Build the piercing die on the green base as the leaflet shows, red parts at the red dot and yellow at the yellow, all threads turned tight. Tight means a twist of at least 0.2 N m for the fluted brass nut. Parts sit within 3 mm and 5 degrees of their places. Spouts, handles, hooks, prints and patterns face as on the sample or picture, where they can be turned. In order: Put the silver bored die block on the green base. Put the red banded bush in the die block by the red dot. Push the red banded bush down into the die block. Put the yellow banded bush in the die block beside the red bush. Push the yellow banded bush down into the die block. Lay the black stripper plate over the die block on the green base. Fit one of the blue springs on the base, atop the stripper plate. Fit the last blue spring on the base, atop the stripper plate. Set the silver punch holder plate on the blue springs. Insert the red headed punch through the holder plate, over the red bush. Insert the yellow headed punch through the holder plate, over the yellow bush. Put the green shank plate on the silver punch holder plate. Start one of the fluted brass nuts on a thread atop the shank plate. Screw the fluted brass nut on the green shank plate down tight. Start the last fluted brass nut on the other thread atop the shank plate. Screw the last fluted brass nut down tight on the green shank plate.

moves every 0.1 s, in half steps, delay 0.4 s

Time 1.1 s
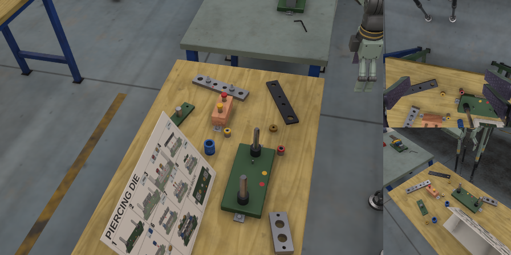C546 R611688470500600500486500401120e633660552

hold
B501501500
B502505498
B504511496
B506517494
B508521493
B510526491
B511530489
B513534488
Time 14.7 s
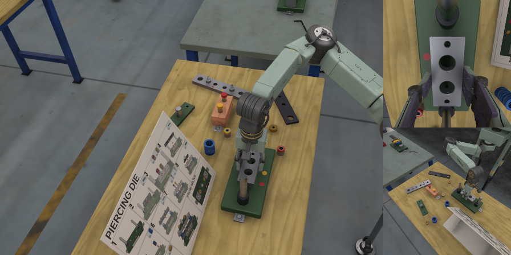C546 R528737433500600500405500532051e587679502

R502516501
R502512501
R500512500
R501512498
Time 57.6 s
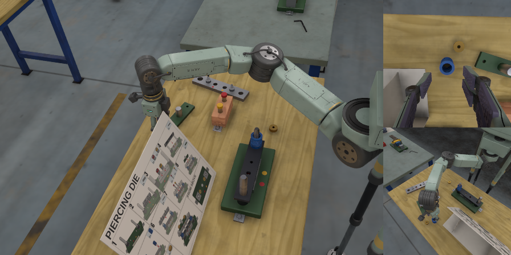C546 R456730472500600500530500595057e544683488

R499530502
R499550502
R499558502
R500554500
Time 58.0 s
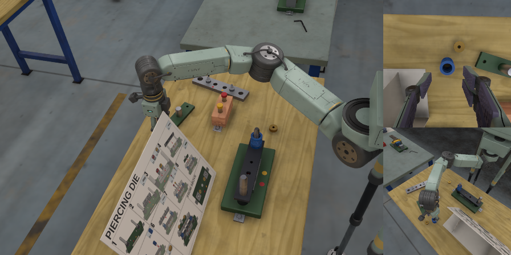C546 R456730472499600500530500595057e544683488

R500544500500498500460
R500530500500498500460
R500522500500500500460
R500512500499500502460
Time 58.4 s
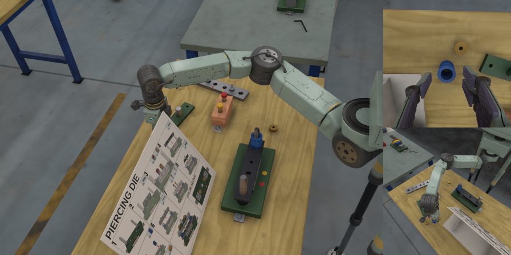C546 R456740472500600500530500595057e545687490

R501504498500500500460
R500500500500500500463
R500500500
hold
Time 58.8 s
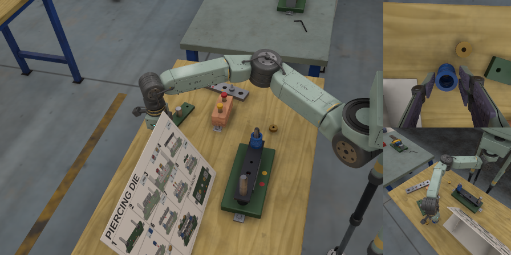C546 R456747472500600500530500595039e545690491

hold
hold
R506484501
R516468503
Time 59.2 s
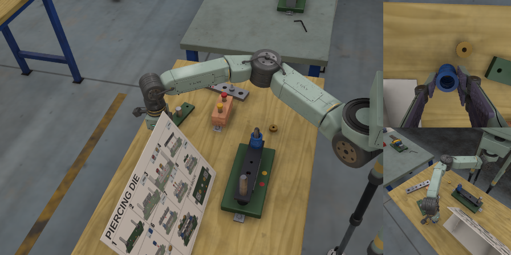C546 R456747472499600500530500595036e545690491

R543450506
R571444507
R593444502
R602444492e585474540
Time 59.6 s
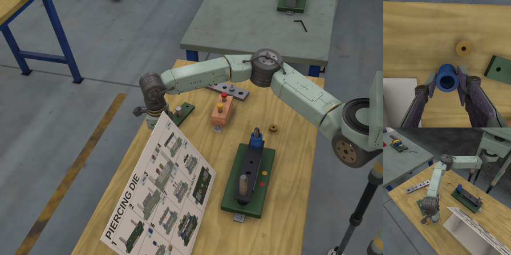C546 R457745472499600500530500595036e545690491

R607444481
R603444469
R594448456
R592446445
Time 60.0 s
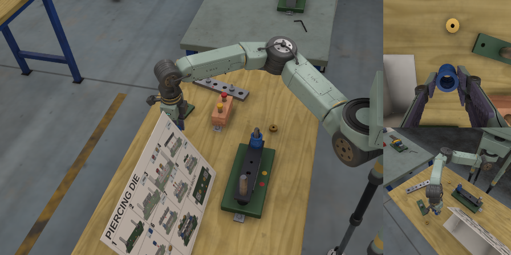C546 R472734473499600501530500595036e557684497

R586446433
R577448425
R567452414
R558454408
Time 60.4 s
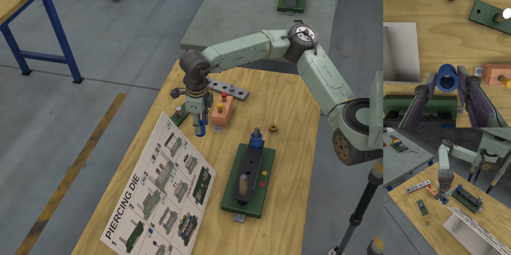C546 R492723466498600501530500595036e573678503

R552456398
R545460393e473466477
R539466388e445486476
R530474388e431492472
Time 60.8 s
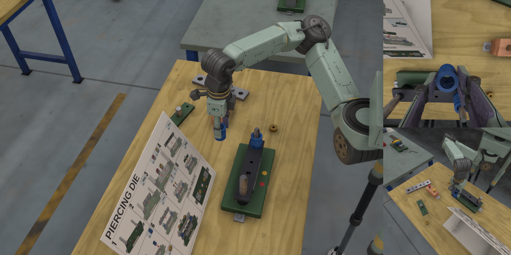C546 R507713450499600501530500595036e580670502

R522484392e417502465
R518490399e426494461
R512500422e447492468
R508506451499502502500e461502479
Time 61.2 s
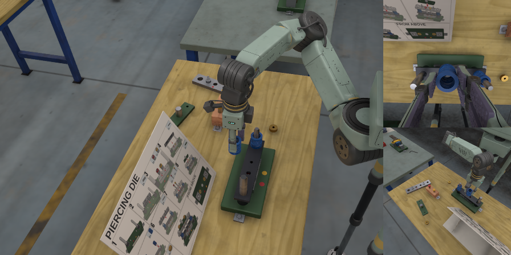C546 R516706428499600501530500595036e575664497

R503506477e476512494
hold
hold
hold
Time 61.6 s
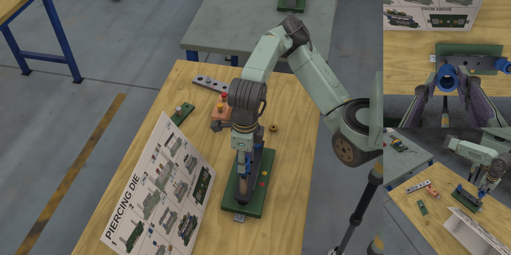C546 R520705410499600501530500595036e560662490

R500510500
R498520499
R498522499
R500520500
R500524500
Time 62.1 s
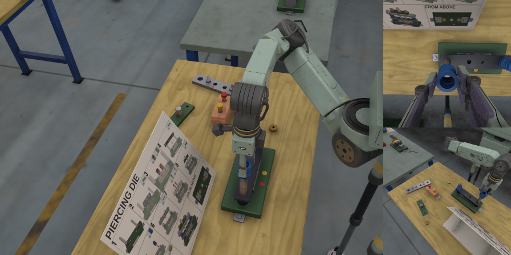C546 R520705408499600500531500595036e557664489

R499536502
R500554500
R500564500
R500562500
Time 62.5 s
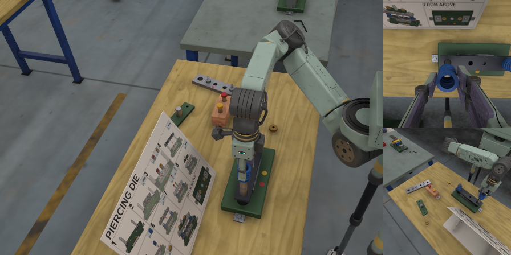C546 R520710408499600500531500595036e557665489

R500554500
R500538500
R500520500
R502508501
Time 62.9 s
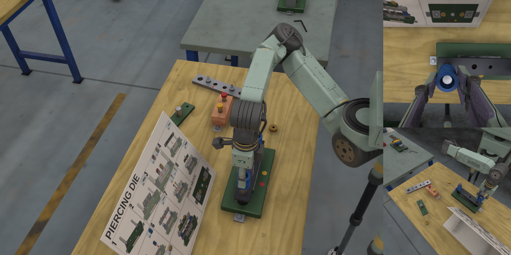C546 R520720408499600500531500595036e556668491

hold
hold
hold
R500504500500500500511
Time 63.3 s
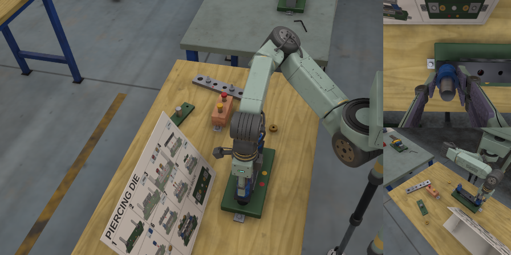C546 R519729408499600500531500595036e555671492

hold
hold
hold
R500488500
R500472500
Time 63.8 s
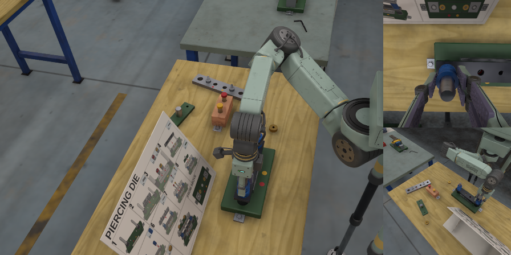C546 R520729408499600500531500595038e555672492

R500450500e502486495
R500428500e504478491
R496420505e507474490
R487428514e508478492
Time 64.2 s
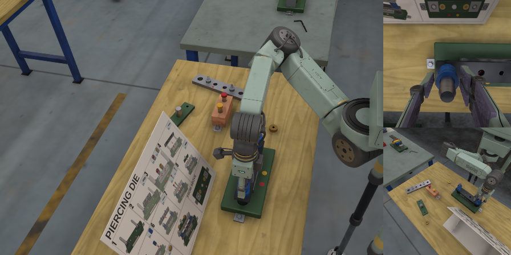C546 R520729408499600500531500595047e555671492

R476446535
R465464565500502500500
R464482591500504500525
R471496605500506500500
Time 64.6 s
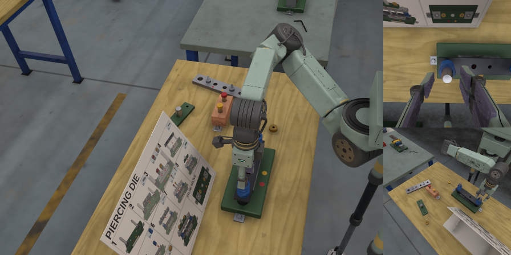C546 R519715409498600500531500595047e556667490

R479508611501508498500
R485514614503508499500
R489518609502506501500e570510529
R493520610502506501500e574506526
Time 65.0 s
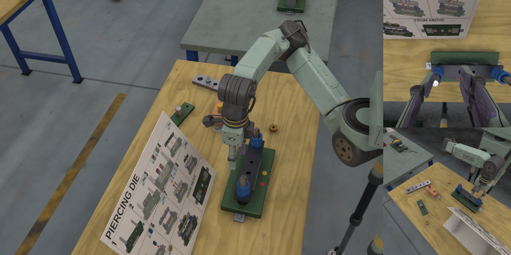C546 R513707421498600500532501595047e562668494

R496522612502508501500
R496524612500508500500e562514519
R496526612500508500500e563500510
R500524614500508500500e555504509
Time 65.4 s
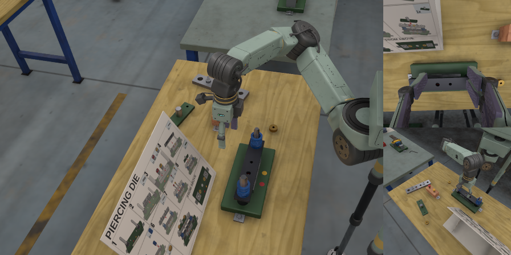C546 R510709443499600500537501593072e574674502

R504526611502506501500
R502528610502506501500
R502530610503506499500e535506505
R502530608503508499500e531490499
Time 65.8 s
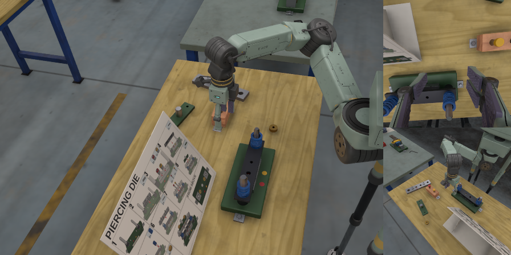C546 R509714466499600499541501591072e588676506

R504530609502508501500
R505530612502508501500
R503530606500506500500
R503532606500506500500
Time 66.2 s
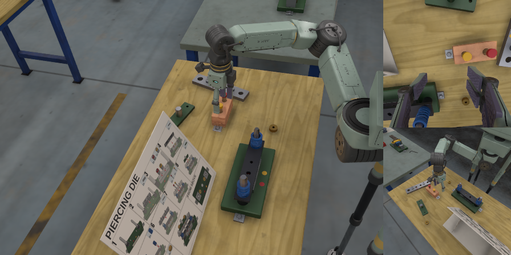C546 R510720490500600500546501589072e596679508

R503534606502508501500
R504536611502508501500
R500536603502506501500
R499536591502504501500
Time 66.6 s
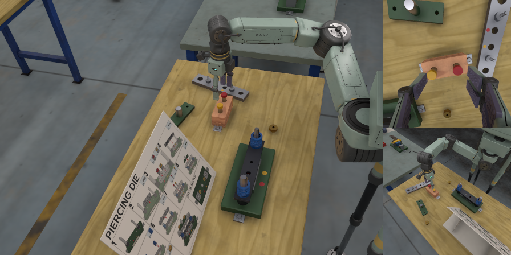C546 R511726512500600499550501586072e600681508

R497534575503504499500
R498530549
R496520524
hold
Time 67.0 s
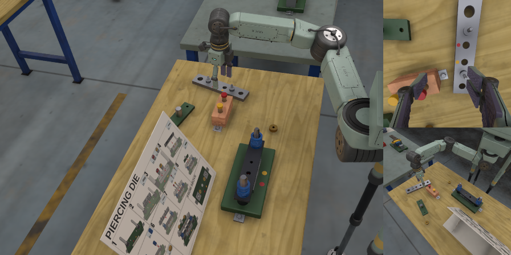C546 R512733534500600499554501584072e597686509

hold
R498500499
hold
R498510499
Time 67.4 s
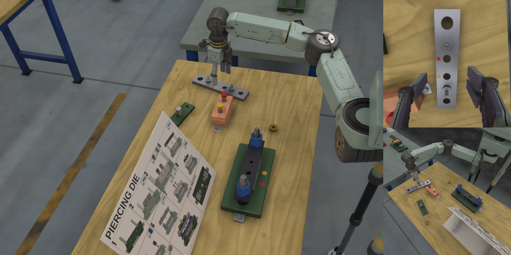C546 R512739546500600499556500583072e594689510

R496526498501502503500
R496544498
R498552499
R500548500500500500460
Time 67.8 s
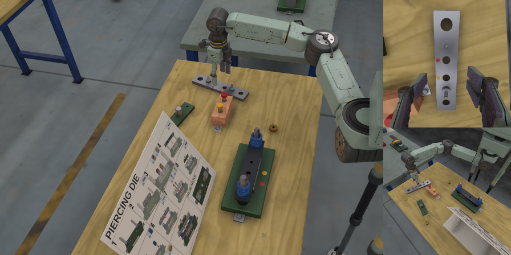C546 R511740546500600500556500583072e593689510

R500536500500500500460
R503522499500500500460
R500508500500500500460
R500500500500500500460
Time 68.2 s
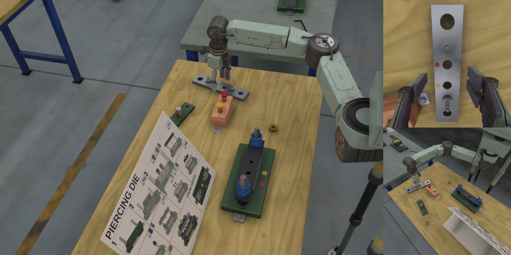C546 R511748546499600500557500582072e594693510

R500498500500500500460
R500498500500500500490
R500498500500500500490
R500498500500500500490
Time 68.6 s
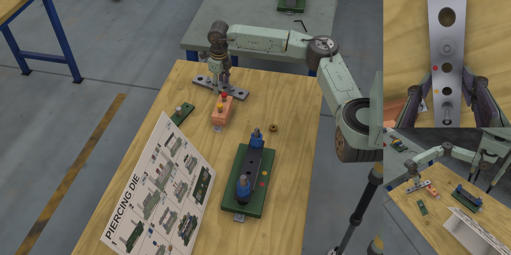C546 R511752546499600500557500582052e595696511

hold
hold
hold
hold
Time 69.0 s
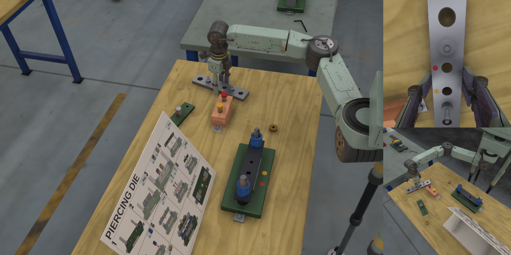C546 R511752546499600500557500582052e595696511

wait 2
R501480498
R501458494500498500500
R503426479500488500500
R503406460502476501500
R506396437500462500500
R507406420500452500500
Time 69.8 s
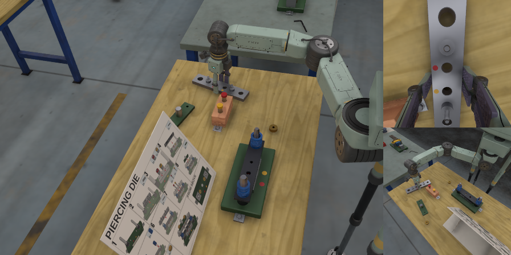C546 R511752546500600500556500583051e595695511

R508418407500446500500
R509430401500446500500
R508436397498444499500
R507442394497446501500
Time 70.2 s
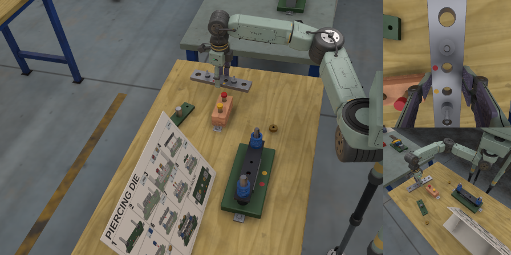C546 R512735537499600500539500592051e597688510

R508448392497446501500e511466490
R508452392500446500500e507462488
R509454390500444500500e498470490
R509456390498446499500e487482494
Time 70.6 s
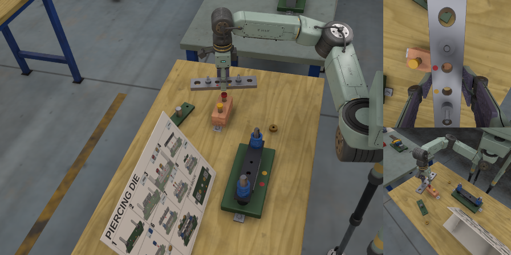C546 R513723516499600500500500600051e602682508

R508460388498446499500e485484495
R508462388500446500500e476488496
R508466388499444502500e469490495
R509468386497444501500e462492496
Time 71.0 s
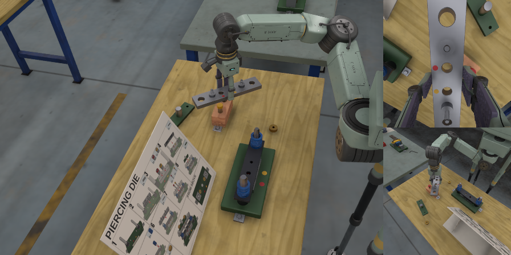C546 R515715494499600500462500592051e603676507

R508472388498446499500e454490495
R509476386498446499500e445488491
R507484396498452499500e446488489
R507490409497460501500
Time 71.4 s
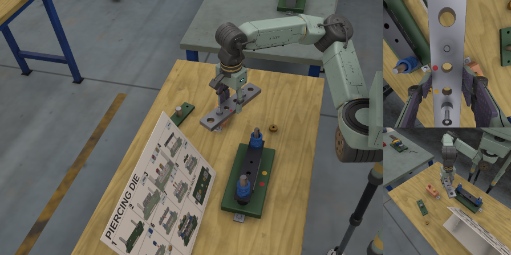C546 R517709472499600500429499570051e598674506

R505498434499476502500
R503502458500488500500
R502500481
hold
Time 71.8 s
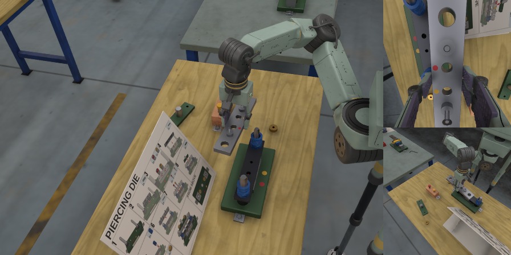C546 R519707449500600499408500540051e588672504

hold
hold
R510492487
R521494472499500502500
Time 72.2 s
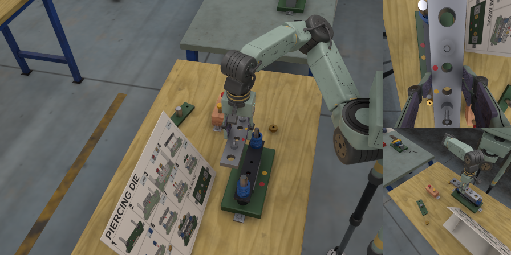C546 R519709442500600499405500532051e582671503

R531498459
R535502456
R530510463500500500500
R519514476
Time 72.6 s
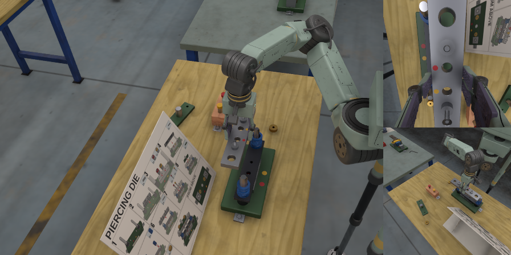C546 R520709440500600499405500533051e582671503

R509512491
R503510497
R502510501
R502514501
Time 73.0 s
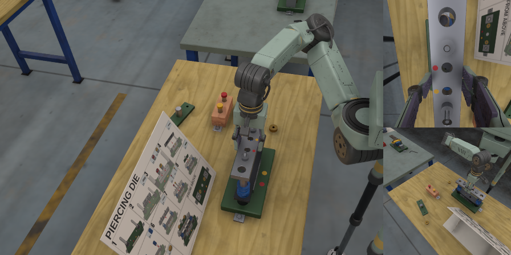C546 R526712432499600499405499533051e582669502

R500520500
R500524500
R502520501
R502510501
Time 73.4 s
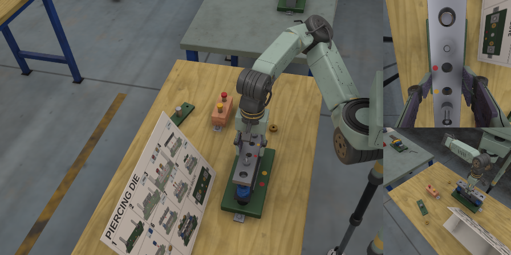C546 R527717431499600499405500533051e582671503

hold
hold
R500502500499500502510
hold
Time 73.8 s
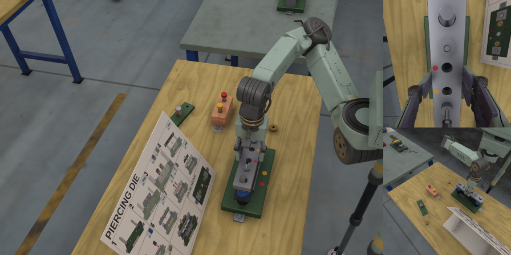C546 R527723431499600499405500532051e582673504

hold
hold
R502498501
R502482501
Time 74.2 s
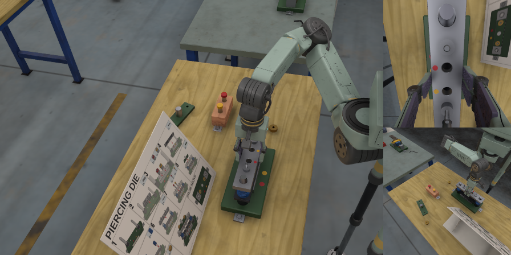C546 R527723431499600499405499533055e581673504

R499462502
R496440518500502500500
R493430541
R488436571500504500500
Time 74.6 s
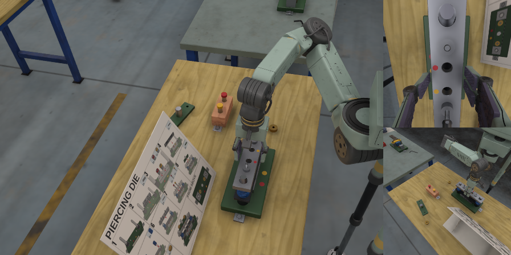C546 R527723431499600499405499532062e582674504

R483454593501504498480
R480476609501504498500e547516512
R480492616503504499500e561496505
R481506616502506501500e557500504
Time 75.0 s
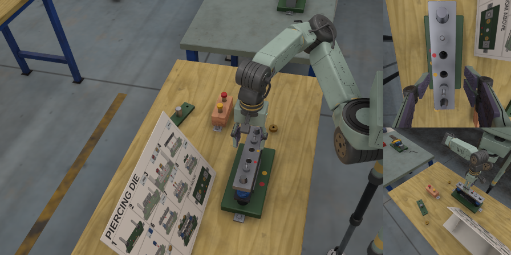C546 R526710437498600498406499533062e585671503

R481516616502506501500e543510506
R481526616e539504502
R481530612503504499500e530500500
R483536613503506499500e520514504
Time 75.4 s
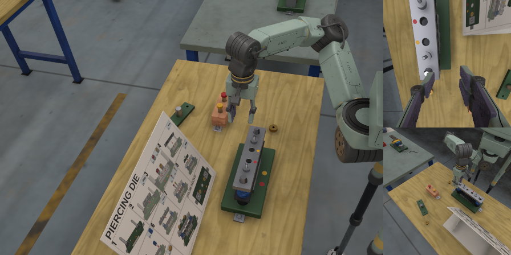C546 R522706459499600499407500537042e594673505

R481540607502506501500e511528509
R480546609502506501500
R481550607
R484552596502504501500
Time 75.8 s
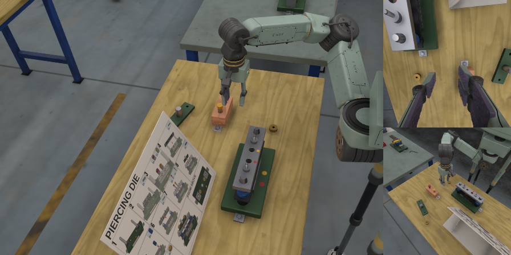C546 R519711482500600499408500540042e603674506

R485554588502504501500
R489546561
R493536536
R496520514
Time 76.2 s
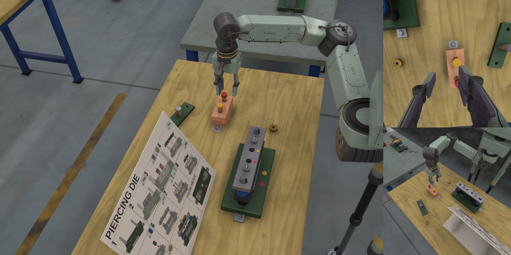C546 R515720504499600498410500543042e603680508

R498508504
hold
hold
hold
